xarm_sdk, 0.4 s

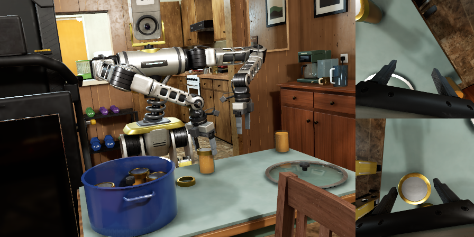R 316 127 109, -9 18 -98, 92 40 -1, 86. L 283 323 161, 0 -1 -100, -64 77 -1, 84. Base. Camera 1526 -345 492, -94 28 -18, 30 95 -9
right.set_servo_cartesian([316.2, 127.0, 109.3, -179.2, -11.6, 113.2])
right.set_gripper_position(661)
left.set_servo_cartesian([282.9, 323.0, 160.9, -179.6, -0.4, -140.0])
left.set_gripper_position(651)
base.move(0.0, 0.0, 0.0)

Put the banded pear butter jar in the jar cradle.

right.set_servo_cartesian([316.5, 127.1, 110.1, -179.0, -8.0, 113.2])
right.set_gripper_position(422)
left.set_servo_cartesian([268.5, 407.5, 158.3, -179.9, -0.4, -90.8])
